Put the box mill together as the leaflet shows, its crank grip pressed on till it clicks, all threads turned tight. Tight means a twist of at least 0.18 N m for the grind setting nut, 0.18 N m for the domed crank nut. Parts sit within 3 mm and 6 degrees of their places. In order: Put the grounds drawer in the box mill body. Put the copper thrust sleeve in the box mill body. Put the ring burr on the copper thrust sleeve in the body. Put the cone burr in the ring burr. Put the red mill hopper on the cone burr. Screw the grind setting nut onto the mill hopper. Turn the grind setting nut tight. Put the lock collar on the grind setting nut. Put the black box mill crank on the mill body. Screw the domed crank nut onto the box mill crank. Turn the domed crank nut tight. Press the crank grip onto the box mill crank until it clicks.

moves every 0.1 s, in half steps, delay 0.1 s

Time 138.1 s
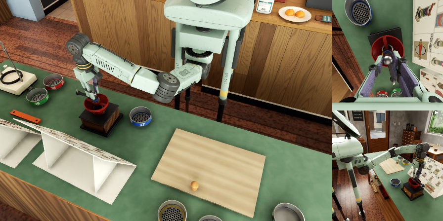C547 R409699466500600500433500425024e489672443

R500500500500612500500e503496501
R500500500500614500500
R500500500500610500500e500502500
R500500500500612500500e503496501
R502500499500614500500e502500499
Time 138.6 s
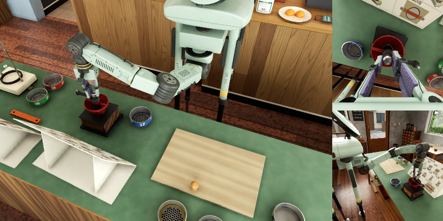C547 R409699466500600500402500519024e489672443

R502500499500612500500e503496501
R500500500500612500500e503496501
R500500500500606500500
R500500500500592500500e493516497
R500500500500574500500
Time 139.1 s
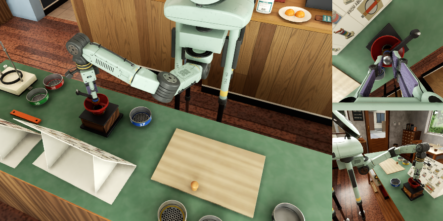C547 R409699466500600500475500597024e488674442

R500500500500540500500
R500500500500514500500
hold
hold
R502500499500500500510
